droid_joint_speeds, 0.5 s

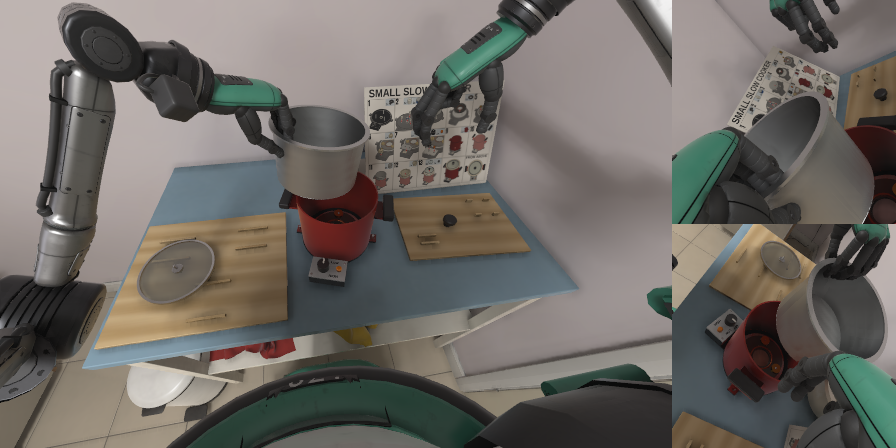R joints 76 62 -45 102 105 -102 -37, 424 -265 317, -4 -20 -98, 17 96 -21, 75, tips 15 2 124, 24 92 125, 6 92 125, -10 40 66, -21 39 59. L joints 50 25 -26 117 64 -87 -4, 454 24 289, 14 -20 -97, -48 84 -24, 0, tips 16 -41 123, 21 -53 125, 4 -53 124, -12 -57 120, -27 -68 109. Torso joints 314. Base. Head -9 48. Camera 103 -12 514, 61 -10 -79, -16 -99 1

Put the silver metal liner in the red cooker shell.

[0.00, 0.00, 0.00, 0.00, 0.00, 0.00, 0.00, 0.22, 0.000, 0.000, 0.000, 0.000, 0.000, 0.000, 0.000, 0.000, 0.000, 0.000, 0.000, 0.000, 0.000, 0.000, 0.000, 0.06, -0.08, -0.13, 0.14, -0.11, -0.09, 0.24, 1.00, -0.002, 0.000, 0.003, 0.000, 0.000, 0.000, 0.000, 0.000, 0.000, 0.000, 0.000, 0.000, -0.002, 0.002, 0.000, 0.000, 0.000, 0.000, 0.000, 0.00, 0.00]
